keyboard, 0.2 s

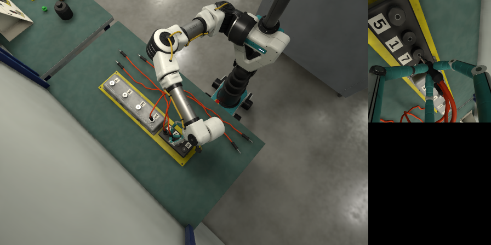R -59 1000 188, -55 83 7, -82 -56 12, 12, tips 0 -10 197, 13 6 198, -11 6 198. Camera 1141, 0 97 25, 100 0 0

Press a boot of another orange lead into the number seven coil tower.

> z5
